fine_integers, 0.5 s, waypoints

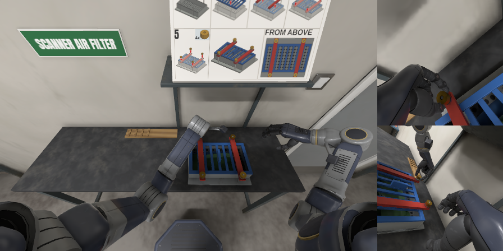R 453 -378 181, 21 31 -93, 53 76 38, 65, tips 15 7 124, 21 86 126, 4 87 125, -12 87 122, -28 89 109. L 546 -63 104, 0 0 -100, -100 9 0, 4, tips 2 -32 125, 28 -58 126, 7 -44 69, -10 -41 62, -22 -40 56. Base. Head 0 49. Camera 111 -2 685, 66 0 -75, 0 -100 0
45295,-37766,18132,8965,28424,5574,6455,1457,689,12439,2070,8622,12561,416,8665,12518,-1248,8681,12185,-2788,8905,10930,54553,-6308,10410,-21192,23189,49,379,243,-3248,12506,2827,-5829,12574,656,-4423,6852,-1009,-4092,6237,-2172,-4013,5607,0,0,0,10,8496

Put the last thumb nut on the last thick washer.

45319,-37775,18124,8968,28426,5576,6439,1453,644,12425,2075,8591,12561,430,8658,12514,-1250,8662,12185,-2793,8948,10902,54581,-6330,10354,-21180,23201,47,1628,1069,-2390,12471,2001,-6794,12525,651,-4437,6794,-1020,-4134,6204,-2138,-4017,5609,-6,-6,-5,4,8494
